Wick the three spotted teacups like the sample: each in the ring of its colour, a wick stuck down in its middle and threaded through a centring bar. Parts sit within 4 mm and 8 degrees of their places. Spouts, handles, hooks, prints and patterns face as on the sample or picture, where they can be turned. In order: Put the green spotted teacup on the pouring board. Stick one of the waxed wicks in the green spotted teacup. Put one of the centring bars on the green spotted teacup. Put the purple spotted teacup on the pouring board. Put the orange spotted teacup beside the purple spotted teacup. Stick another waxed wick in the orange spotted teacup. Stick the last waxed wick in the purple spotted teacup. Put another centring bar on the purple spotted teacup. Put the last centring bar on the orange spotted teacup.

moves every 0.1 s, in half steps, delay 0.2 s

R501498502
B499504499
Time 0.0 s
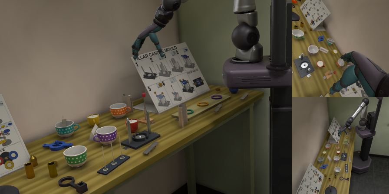C517 R494569611500600500403500526096t515488623i521606624m504606625r487607622l472604602e598474621

B496513497
B492526494
R504500495 B488539490
B485550488
B484557486
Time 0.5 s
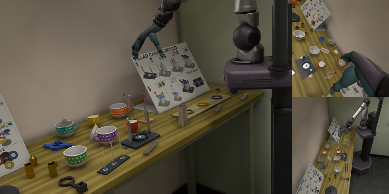C517 R495569606500600500404500527096t515488623i521606624m504606625r487607622l472604602e598474616

B483561485
B483561485
B483558486
B484552487
B487544489
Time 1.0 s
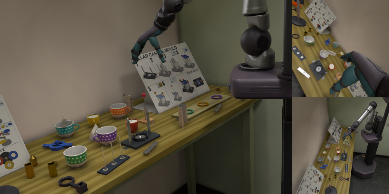C517 R494569580500600500405500532096t515488623i521606624m504606625r487607622l472604602e599474586

B490534492
B494521495
hold
hold
hold
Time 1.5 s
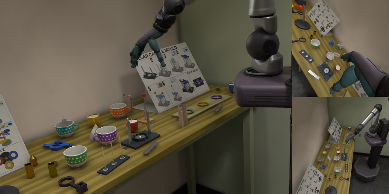C517 R494569564500600500406500535096t515488623i521606624m504606625r487607622l472604602e598474564

hold
hold
hold
hold
hold
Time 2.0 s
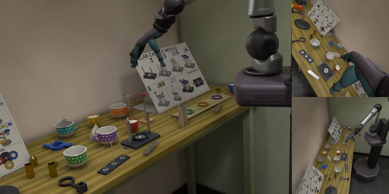C517 R494569565500600500406500535096t515488623i521606624m504606625r487607622l472604602e598474565

hold
Rr500498500
Ri501500500m501500500r500475500l501490505
Ri502500500m502500500r501445484l504460505
Ri502500500r502442458l507438483
Rr502465448l506450456
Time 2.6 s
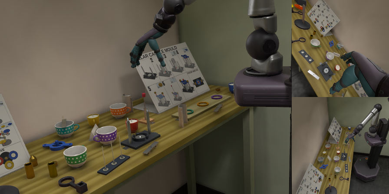C517 R494569565500600500406500535096t515488623i522605624m505606625r487588622l473597606e598474564

Rr501489468l503479457
Rl500499478
Rr501500498l500501494
R501496502r501500498
R499488498r500500498l501500498
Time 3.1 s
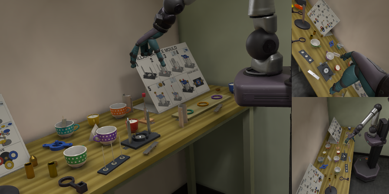C517 R494569565500600500406500535096t515488623i523606624m506606625r490539571l479539563e598474564

R491478497500498500500r500500497l500500497
R468472488500494500500l500500498
R442472479500490500500
R412480466500486500500
R388492455500484500500
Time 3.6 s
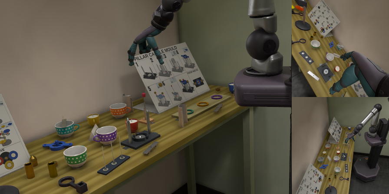C517 R491566564500600500406500533096t515488623i523606624m506606625r490540567l479539560e598474564

R374504450500482500500
R368512447498482501500
R368520447498482501500
R369528449499482503500
R371540450499482503500
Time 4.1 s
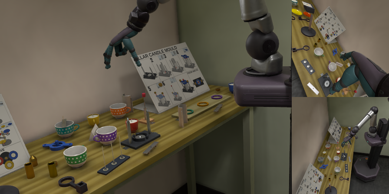C517 R469565555501600500403501523096t515488623i523606624m506606625r490540567l479539560e579476562

R375550452499480503500
R381564453498480501500
R388576455498482501500
R397590459498482501500
R405602463499482503500
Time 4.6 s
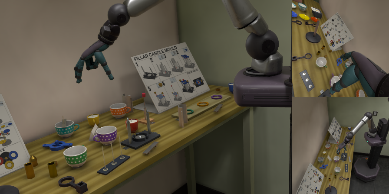C517 R443574545501600500401501510096t515488623i523606624m506606625r490540567l479539560e554487560

R418614469499480503500
R430622472499482503500
R445630479499482503500
R457634483499484503500
R469634487499488503500
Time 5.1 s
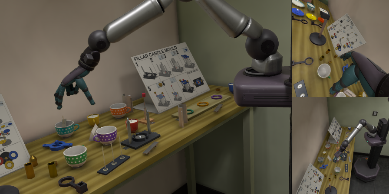C517 R426595539501600500400501498096t515488623i523606624m506606625r490540567l479539560e534504559

R479626490
R489606495
R496584498
R500560500500500500500
R500542500
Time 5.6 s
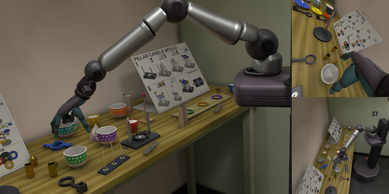C517 R420619536500600500400500492096t515488623i523606624m506606625r490540567l479539560e522521559

R501528502
R501518502
R501510502
hold
R503502501
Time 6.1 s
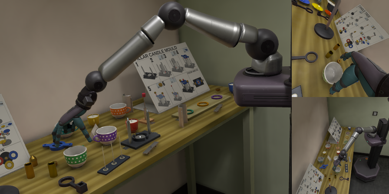C517 R419627536500600500400500492096t515488623i523606624m506606625r490540567l479539560e520527557

hold
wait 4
R504498502
R505496504
hold
hold
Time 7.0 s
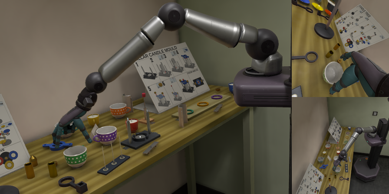C517 R419628536500600500400500492096t515488623i523606624m506606625r490540567l479539560e519527557

hold
hold
R502506503
R501516504
R502536506
R502550503
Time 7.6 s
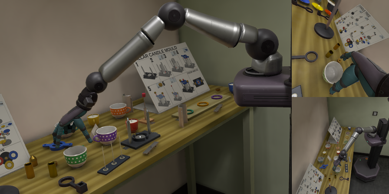C517 R420628536500600500400500492096t515488623i523606624m506606625r490540567l479539560e520527557

R504552502
R503542501
R503528501
R503516501
hold
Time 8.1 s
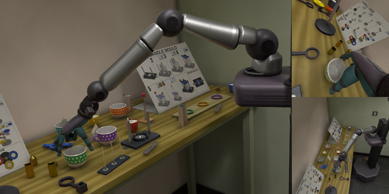C517 R420637537500600500400500492096t515488623i523606624m506606625r490540567l479539560e517532557

hold
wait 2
Rt500505501i500492501m500495500
hold
Rt500505501i500493500m500495500
Rt500506500i501495500m500495500
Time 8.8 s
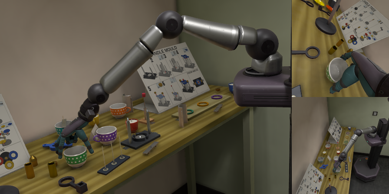C517 R420638537500600500400500492096t515491624i523600625m506603625r490540567l479539560e517534557

Rt500506500i501495500m500495500
Rt500505500i500494500m500495500
Rt500506500i500495500m501495500
Rt500501500i500499500m501495500
Rm500495500
